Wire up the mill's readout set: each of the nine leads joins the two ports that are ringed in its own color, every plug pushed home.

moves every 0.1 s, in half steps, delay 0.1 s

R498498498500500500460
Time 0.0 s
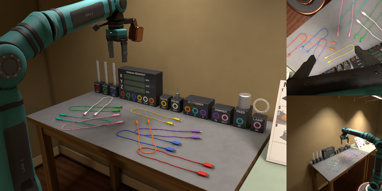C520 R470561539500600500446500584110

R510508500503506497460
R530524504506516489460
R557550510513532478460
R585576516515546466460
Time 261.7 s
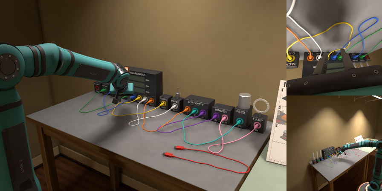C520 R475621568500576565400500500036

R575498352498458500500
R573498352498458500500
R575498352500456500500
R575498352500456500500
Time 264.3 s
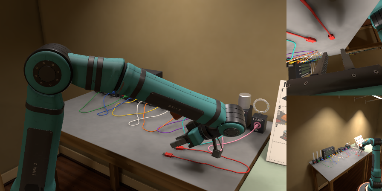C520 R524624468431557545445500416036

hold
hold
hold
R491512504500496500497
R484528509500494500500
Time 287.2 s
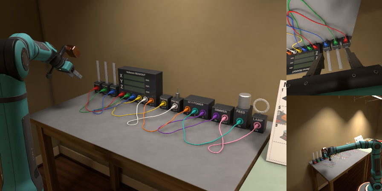C520 R404598610543570557420500560060

R501496496
hold
hold
hold
hold
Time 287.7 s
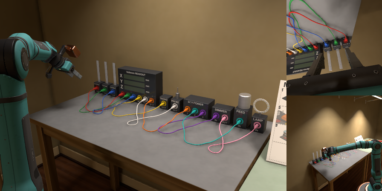C520 R404598610542571557420500560060

hold
hold
hold
hold
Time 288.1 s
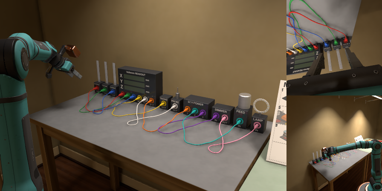C520 R404598610542571557420500560060

hold
hold
hold
hold
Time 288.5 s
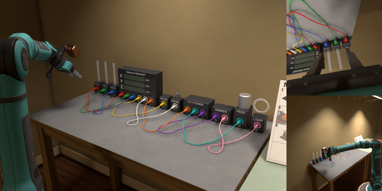C520 R404598610542571557420500560060

done
